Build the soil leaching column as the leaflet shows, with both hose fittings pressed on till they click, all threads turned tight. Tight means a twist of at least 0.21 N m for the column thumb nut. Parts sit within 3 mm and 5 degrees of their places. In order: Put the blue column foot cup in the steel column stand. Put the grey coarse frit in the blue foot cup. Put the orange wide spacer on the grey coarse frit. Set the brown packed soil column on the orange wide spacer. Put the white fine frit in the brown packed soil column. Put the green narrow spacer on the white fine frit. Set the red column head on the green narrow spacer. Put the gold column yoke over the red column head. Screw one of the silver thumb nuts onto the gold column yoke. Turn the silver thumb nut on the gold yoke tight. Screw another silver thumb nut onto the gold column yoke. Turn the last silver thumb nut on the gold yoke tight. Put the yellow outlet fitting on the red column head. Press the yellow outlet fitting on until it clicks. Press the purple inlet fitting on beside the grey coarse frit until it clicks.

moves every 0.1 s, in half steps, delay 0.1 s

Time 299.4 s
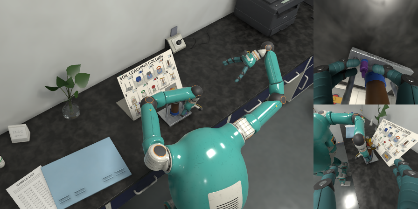C549 R607830608421555473467498594126t500425646i512574647m488574647e670846569 L546901588483598514446502416029t500522629i512475630m488476631e489838548

Li500504501
L502492500
L506474497m500501500
L507454495
L506442485502500500500
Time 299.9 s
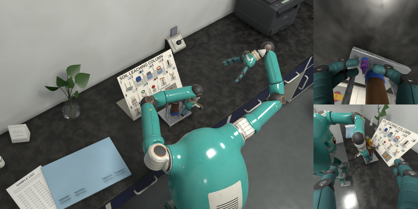C549 R607830608421555473467498594126t500425646i512574647m488574647e670846569 L547895587483598514446502416027t500523629i512479631m488479630e490835548

L494440471504500499500
L469448450508502497500
L446458435510502497500
L434464431510502497500
L428468433510502497500
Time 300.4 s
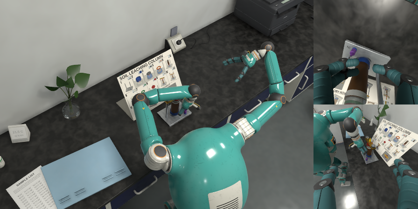C549 R607830608421555473467498594126t500425646i512574647m488574647e670846569 L537882574485596522445510417027t500523629i512479631m488479630e474827543

L423470438508502497500
L417470443508502499500
L412470452508500499500
L410470460508500497500
L406468467506500497500
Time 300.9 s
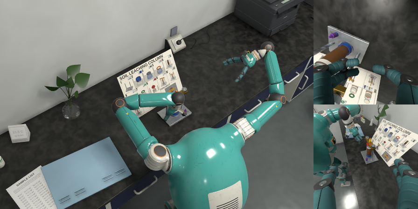C549 R607830608421555473467498594126t500425646i512574647m488574647e670846569 L517874561488595530444519419027t500523629i512479631m488479630e454824532

L405466473508500499500
L406464477508500497500
L412462476508500497500
L422462477508500499500
L438468478506498499500
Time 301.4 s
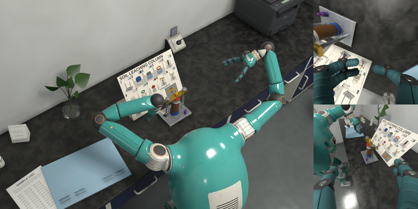C549 R607830608421555473467498594126t500425646i512574647m488574647e670846569 L491864553491592538445527421027t500523629i512479631m488479630e429821500

L455476484504498499500
L473484492
L487494496500500500500
hold
hold
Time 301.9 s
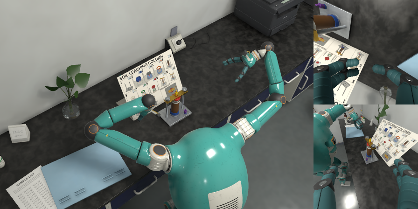C549 R607830608421555473467498594126t500425646i512574647m488574647e670846569 L484860551491591540445529422027t500523629i512479631m488479630e426820491

hold
hold
hold
hold
hold
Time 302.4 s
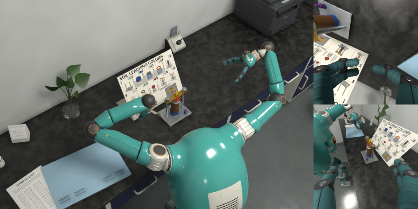C549 R607830608421555473467498594126t500425646i512574647m488574647e670846569 L484860551491591540445529421027t500523629i512479631m488479630e426820491

hold
hold
hold
hold
hold
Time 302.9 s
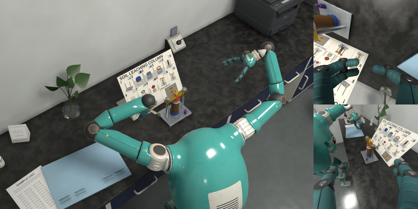C549 R607830608421555473467498594126t500425646i512574647m488574647e670846569 L484860551491591540445529421027t500523629i512479631m488479630e426820491

done
